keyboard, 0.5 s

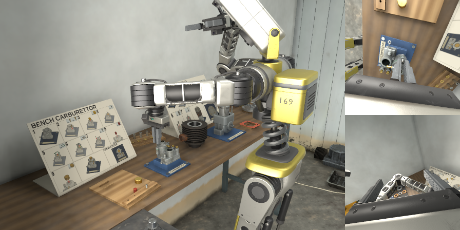R 96 60 1217, -80 7 -60, -59 15 80, 110. L -77 534 1216, 0 100 0, -76 0 65, 8. Base. Camera 1482, -1 33 95, 100 2 0

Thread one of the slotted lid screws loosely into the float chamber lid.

L> f3 x8
